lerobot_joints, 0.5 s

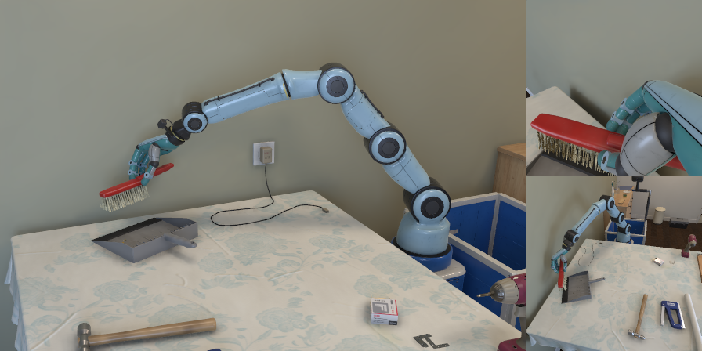R joints 23 38 -6 78 -17 26 64, 1094 -344 164, 43 20 -88, 42 -91 0, 30, tips 18 31 148, 24 79 149, 5 79 149, -15 74 145, -33 76 130. Camera 1496 1452 815, -39 -86 -33, -91 41 1
{"j1.pos": 22.8, "j2.pos": 38.4, "j3.pos": -6.4, "j4.pos": 78.1, "j5.pos": -16.8, "j6.pos": 26.1, "j7.pos": 64.3, "grip.pos": 26, "thumb_x.pos": 18.5, "thumb_y.pos": 31.1, "thumb_z.pos": 147.6, "index_x.pos": 24.4, "index_y.pos": 78.8, "index_z.pos": 149.3, "middle_x.pos": 5.3, "middle_y.pos": 79.3, "middle_z.pos": 148.8, "ring_x.pos": -14.8, "ring_y.pos": 74.3, "ring_z.pos": 144.8, "little_x.pos": -33.0, "little_y.pos": 75.8, "little_z.pos": 130.0}

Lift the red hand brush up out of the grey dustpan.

{"done": true}
